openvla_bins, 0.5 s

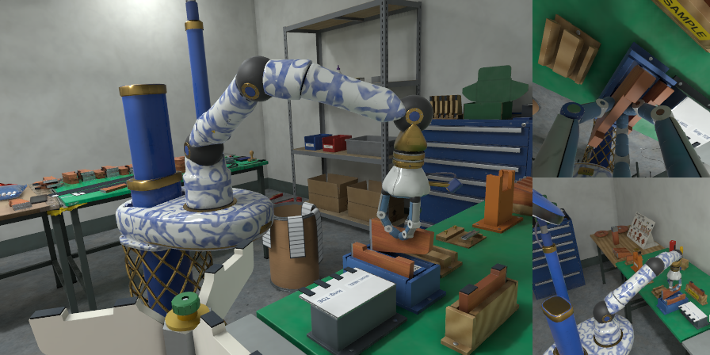R 289 119 793, 1 96 27, -77 18 -61, 8, tips 0 -19 146, 6 6 143, -7 6 143. Base. Camera 431, -8 -97 -22

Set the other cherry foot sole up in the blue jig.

128 155 136 128 128 128 13 128 128 127 128 128 128 128 128 128 128 128 128
